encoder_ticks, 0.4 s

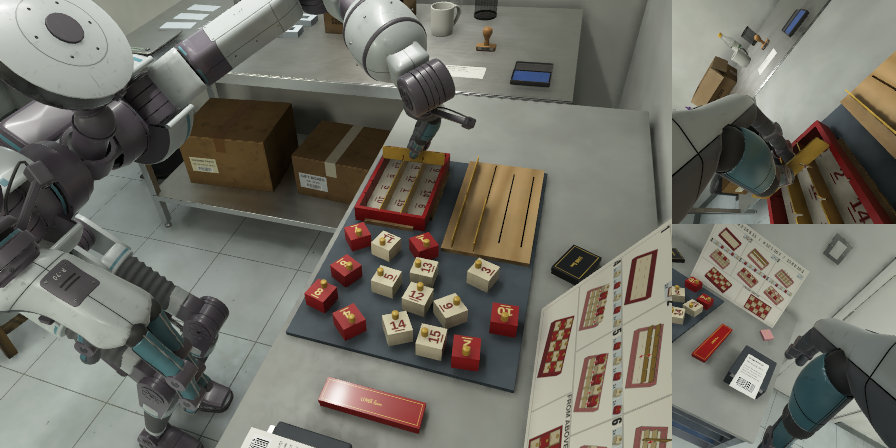R joints 140 81 -63 119 -91 95 -142, 590 -416 284, -1 0 -100, 100 0 -1, 119, tips 21 -14 152, 30 130 154, 6 130 155. L joints 160 46 -126 101 95 -114 128, 689 371 81, -31 2 -95, 1 -100 -2, 0, tips 21 -48 153, 33 -67 154, 9 -67 154. Torso joints 267. Base. Camera 957 -644 765, -33 69 -65, 93 36 -9
3640,2966,1333,3407,1011,3134,431,119,21,-14,152,30,130,154,6,130,155,3869,2568,612,3194,3124,747,3510,0,21,-48,153,33,-67,154,9,-67,154,267,0,0,2048

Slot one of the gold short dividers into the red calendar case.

3640,2966,1333,3407,1011,3133,431,119,21,-14,152,30,130,154,6,130,155,3868,2565,614,3202,3111,750,3485,0,21,-55,151,33,-64,154,8,-64,153,267,0,0,2048
